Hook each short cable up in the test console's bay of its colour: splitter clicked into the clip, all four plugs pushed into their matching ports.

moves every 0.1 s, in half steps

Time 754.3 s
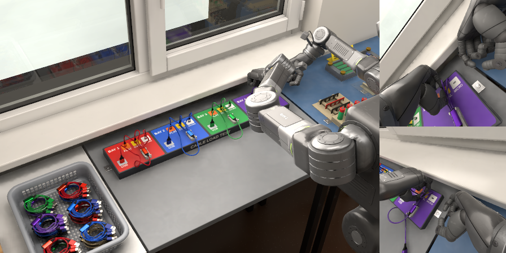C541 R591774622477568430430539560010t518530606i517564608m506543574r490540566l479539559e655727573 L564777616492600503539506408000t517465606i519448607m506455563r490459556l478459551e552718518

L498498496t501490496r499498499l500499500
Lt501493497i501504498
Lt501495498i500502499
Lm500500501r500500501l501501501
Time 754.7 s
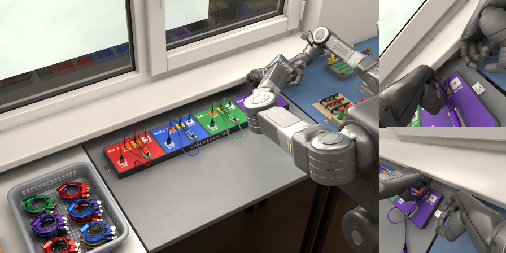C541 R591774622477568430430539560010t518530606i517564608m506543574r490540566l479539559e655727573 L564777616494600504541506409000t517464606i519447607m506455563r490457556l478458551e551718517

hold
L500496496502498498500t501494498
L498496496503496494500i500503499
L498496496509494489500
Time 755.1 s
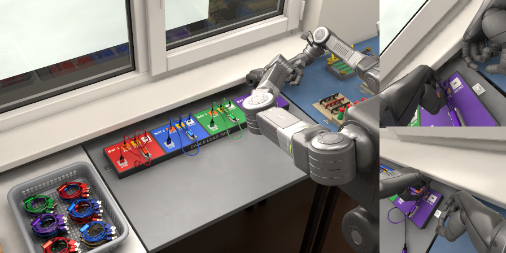C541 R591774622477568430430539560010t518530606i517564608m506543574r490540566l479539559e655727573 L564777616496600505542506410000t517464607i519447607m506455564r490457557l479459552e550719517

L498496496513492485500e475502488
L495496494514490481500
L495496494516488478500
L495498494514488479500t502494497i501505498
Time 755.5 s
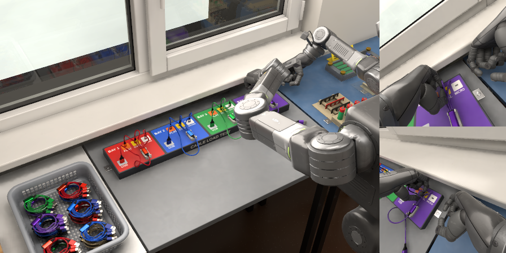C541 R591774622477568430430539560010t518530606i517564608m506543574r490540566l479539559e655728573 L564776616509598516551509414000t516463607i519447608m506455564r490457557l479459552e544720514

L498498496512492483500t502493497i501506497r500500499l500499499
Lt502492496m500500499
L500500496504498496500t502491495i502507495
Lt502490495i502508495
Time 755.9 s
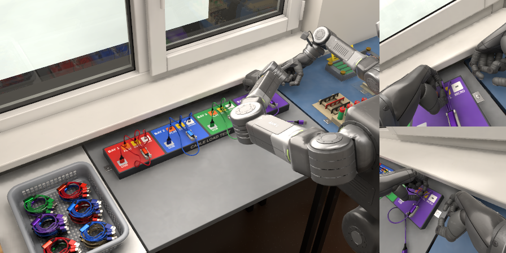C541 R591774622477568430430539560010t518530606i517564608m506543574r490540566l479539559e655728573 L564776616515597521554510416000t517463607i520447608m506455563r490457556l478458551e542723511

L500500498500500500500t502493497i501506497r500499500
L500498498t501495498i499504498
Lt501495497
hold
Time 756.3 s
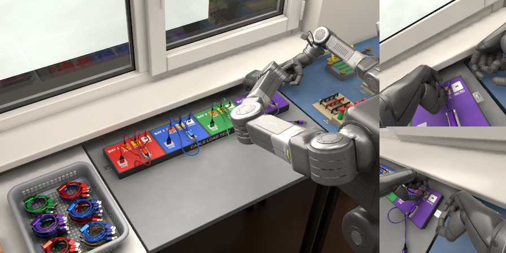C541 R591774622477568430430539560010t518530606i517564608m506543574r490540566l479539559e655728573 L564776616515597520554509416000t516463607i520447608m506455563r490457556l478458551e542723511

Lm500500501
R497494494499502494500 Lr500501501
R495490490496508482500 Ll500500501
R491484485491514469500
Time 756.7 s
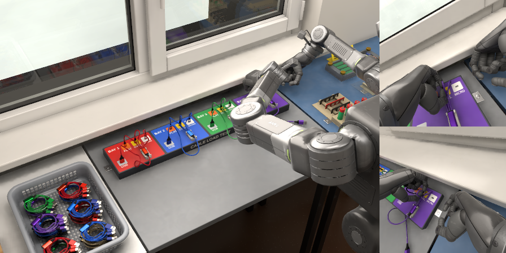C541 R591773621480568429436546562010t518530606i517564608m506543574r490540566l479539559e655727573 L564776616515597520554510416000t516463607i519447608m506455564r490457556l478458551e542723511

R488480483488518457500
R486478479485520451500
R486478479485520449500
R488480481488518457500
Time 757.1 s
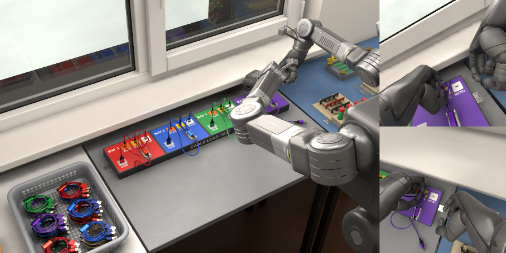C541 R588769618492565424465570563010t518530606i517564608m506543574r490540566l479539559e646719574 L564776616515597520554510416000t516463607i519447608m506455564r490457556l478458551e542723511

R493484485493512469500
R499490486494508476500e431412488
R501490488497506484500e436416486
Re467454491
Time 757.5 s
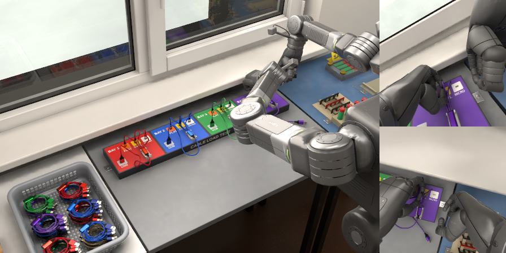C541 R587767616497562422479576561010t518530606i517564608m506543574r490540566l479539559e633703572 L564776616515597520554510416000t516463607i519447608m506455564r490457556l478458551e542723511

hold
hold
R504498496 L500498498
hold
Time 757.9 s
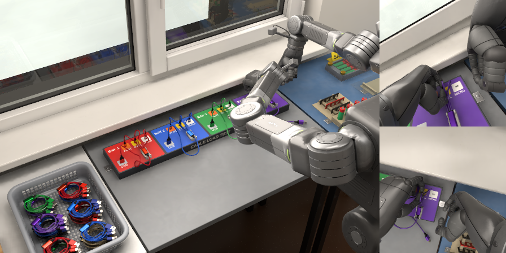C541 R588768616497562422479576561010t518530606i517564608m506543574r490540566l479539559e632701572 L564776616515597520554510416000t516463607i519447608m506455564r490457556l478458551e542723511

hold
L502498498
hold
L504498500
L504498500
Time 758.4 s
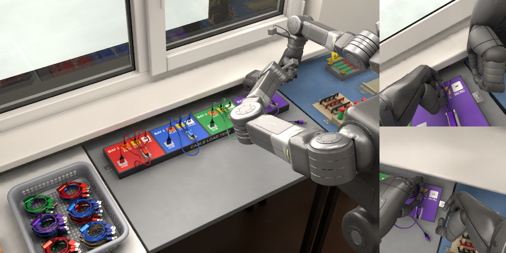C541 R588768616497562422479576561010t518530606i517564608m506543574r490540566l479539559e632701572 L565776616515597520554509416000t516463607i519447608m506455564r490457556l478458551e542723512

L504500498
hold
L500502498i501505497
Lt502493497i501506497
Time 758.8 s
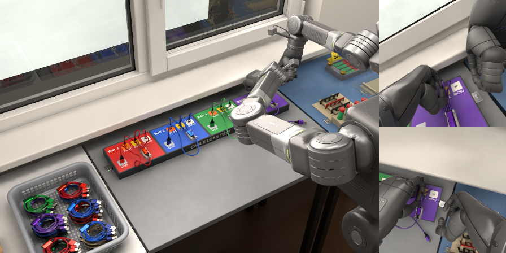C541 R588768616497562422479576561010t518530606i517564608m506543574r490540566l479539559e632701572 L565776616515597521554510416000t516463606i519447608m506455564r490457557l478458551e542723512

L500504498t502492496i501507496m500500499r500499499
Lt502491496i501508496
Lt502490495i501508495l500500499
Lt502489495i501509495
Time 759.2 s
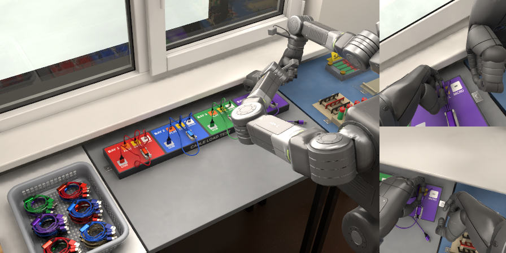C541 R588768616497562422479576561010t518530606i517564608m506543574r490540566l479539559e632701572 L565777616515597521554510416000t517463606i520447608m506455563r490456556l478458551e542723512

hold
L500502498
hold
hold
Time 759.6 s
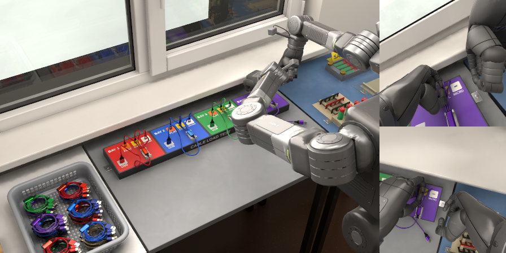C541 R588768616497562422479576561010t518530606i517564608m506543574r490540566l479539559e632701572 L565777616515597521554510416000t516463606i519447608m506455563r490457556l478458551e543723512

hold
L498502496
hold
L496502496
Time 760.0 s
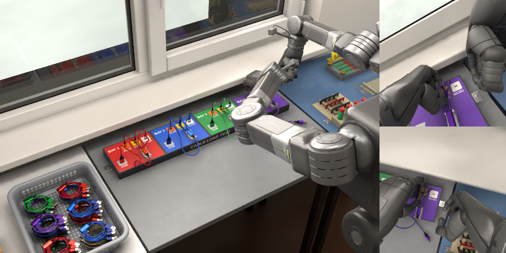C541 R588768616497562422479576561010t518530606i517564608m506543574r490540566l479539559e632701572 L565777616515597521554510416000t516463607i519447608m506455563r490457556l478458551e542723512

L495502494
hold
L493502495
hold
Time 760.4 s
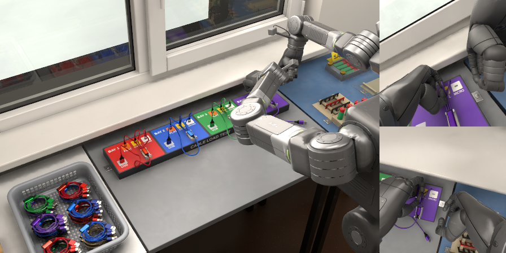C541 R588768616497562422479576561010t518530606i517564608m506543574r490540566l479539559e632701572 L565777616515597521554510416000t517463607i519447608m506455563r490457556l478458551e542723511

hold
hold
Lt502492496i501508496
Li501507496
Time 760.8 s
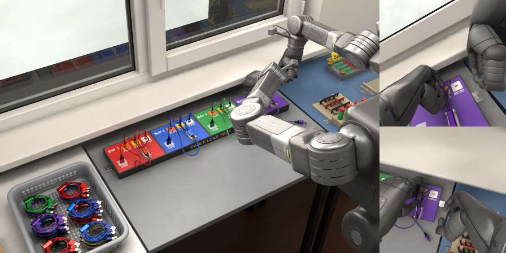C541 R588768616497562422479576561010t518530606i517564608m506543574r490540566l479539559e632701572 L565777616515597521554510416000t517463607i519447608m506455563r490457556l478458551e542723511

Lt502493497i501506497
Lt501494497
L493502495i501505497
Li500505497
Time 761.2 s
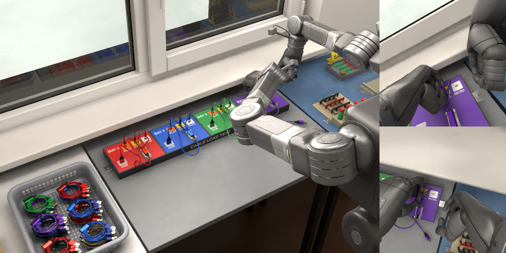C541 R588768616497562422479576561010t518530606i517564608m506543574r490540566l479539559e632701572 L564777616515597521554510416000t517463607i520447608m506455563r490456556l478458551e542723511

hold
Ll501500501
Lt501495498m500500501r500501501
Li501505498
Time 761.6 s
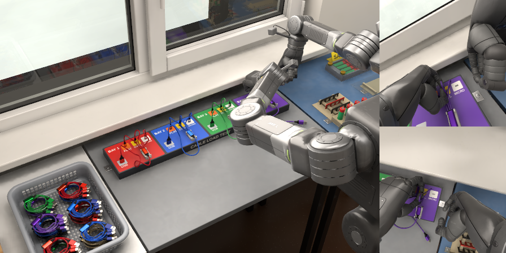C541 R588768616497562422479576561010t518530606i517564608m506543574r490540566l479539559e632701572 L564777616515597521554510416000t517463607i519447608m506456563r490457556l479458551e542723511

hold
hold
L498502496t501491495i501508495m500500502r499500501l500501501
Lt502485491i503513491
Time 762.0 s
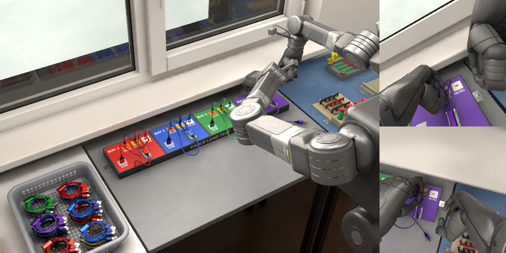C541 R588768616497562422479576561010t518530606i517564608m506543574r490540566l479539559e632701572 L564777616515597521554510416000t517463607i519447608m506456564r490457557l479459552e542723511

L500502498t503482489i504516489m500500501
Lm500499499
L500504498r500500499l500499499
Lm500500498
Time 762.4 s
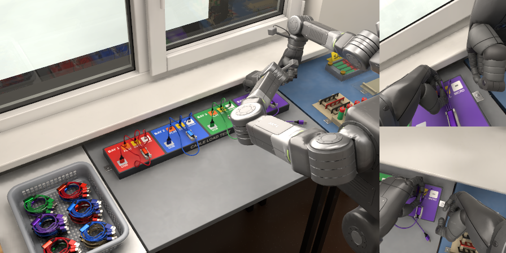C541 R588767616497562422479576561010t518530606i517564608m506543574r490540566l479539559e632701572 L564777616515597521554510416000t517463606i519447608m506455564r490457556l478458551e542723511

L500506498m500500499r500499499
L500508498
hold
hold
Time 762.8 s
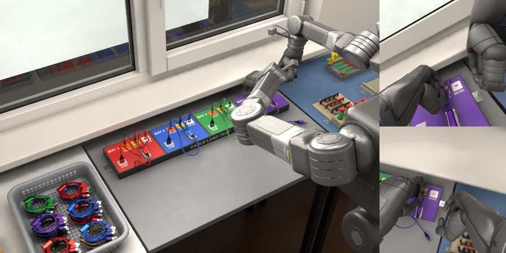C541 R588767615497562422479576562010t518530606i517564608m506543574r490540566l479539559e632701572 L565777616515597521554510416000t517463606i519447608m506455563r490457556l478458551e542723511

L500510498
hold
hold
hold
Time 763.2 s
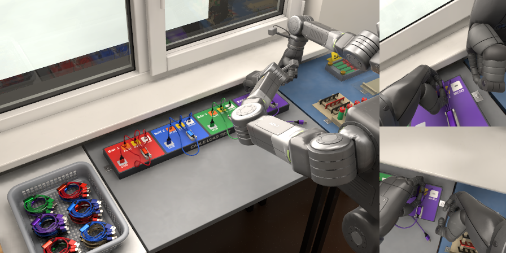C541 R588767615497562422479576562010t518530606i517564608m506543574r490540566l479539559e632701572 L565777616515597521554510416000t517463606i519447608m506455563r490457556l478458551e542723511

hold
L498508496t502484491i503515490
L498506496t502486492i503513491
L495506494t502487493i503512492
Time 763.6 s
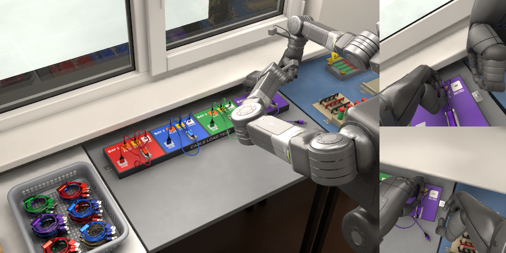C541 R588768615497562422479576561010t518530606i517564608m506543574r490540566l479539559e632701572 L565777616515597521554510416000t517463606i519447608m506455563r490457556l478458551e542723511

L493506495i502512493
L493504495t502488494i502511493
L491504493
Lt501489494
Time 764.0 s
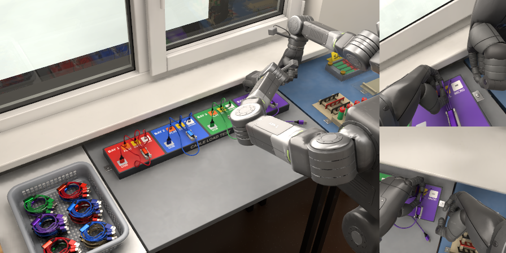C541 R588768616497562422479576561010t518530606i517564608m506543574r490540566l479539559e632701572 L564777616515597521554510416000t518463606i520447608m506455563r490457556l478458551e542723511

L491504495i501510494
hold
L491504493
hold
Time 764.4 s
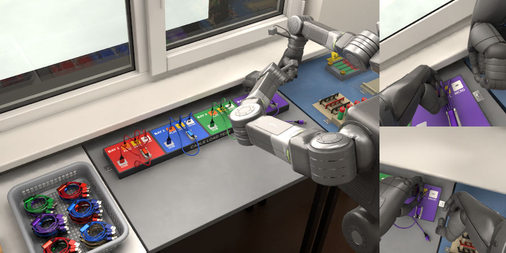C541 R588768616497562422479576561010t518530606i517564608m506543574r490540566l479539559e632701572 L564777616515597521554510416000t518463606i519447608m506455563r490457556l478458551e541723511

Li502510494
hold
hold
hold
